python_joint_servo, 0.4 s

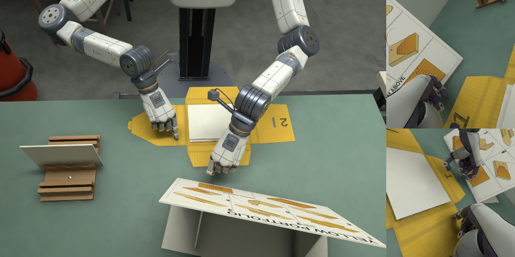R joints 62 47 -65 107 58 -65 25, 567 -140 10, 1 0 -100, 85 53 1, 74, tips 14 -15 122, 15 105 124, 6 44 74, -10 40 67, -21 39 60. L joints 69 11 -58 61 54 -68 6, 705 16 14, -3 3 -100, -82 58 4, 30, tips 16 -16 107, 16 -78 107, 6 -43 74, -10 -40 66, -21 -39 60. Torso joints 564. Camera 1067 -108 832, -50 5 -86, 5 100 3
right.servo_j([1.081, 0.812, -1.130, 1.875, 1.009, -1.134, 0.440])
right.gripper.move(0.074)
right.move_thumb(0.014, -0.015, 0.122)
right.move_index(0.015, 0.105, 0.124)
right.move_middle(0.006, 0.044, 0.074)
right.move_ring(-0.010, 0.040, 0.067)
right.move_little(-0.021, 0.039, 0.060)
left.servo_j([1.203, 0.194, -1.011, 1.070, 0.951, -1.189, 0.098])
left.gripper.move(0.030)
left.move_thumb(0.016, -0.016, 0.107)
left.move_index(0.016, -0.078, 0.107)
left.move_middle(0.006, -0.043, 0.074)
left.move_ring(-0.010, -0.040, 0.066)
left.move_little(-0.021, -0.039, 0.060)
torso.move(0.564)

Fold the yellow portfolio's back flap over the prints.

right.servo_j([1.045, 0.816, -1.143, 1.864, 0.981, -1.091, 0.440])
right.gripper.move(0.059)
right.move_thumb(0.018, -0.003, 0.126)
right.move_index(0.017, 0.108, 0.123)
left.servo_j([1.186, 0.185, -1.016, 1.048, 0.944, -1.166, 0.089])
left.move_middle(0.006, -0.043, 0.075)
torso.move(0.563)
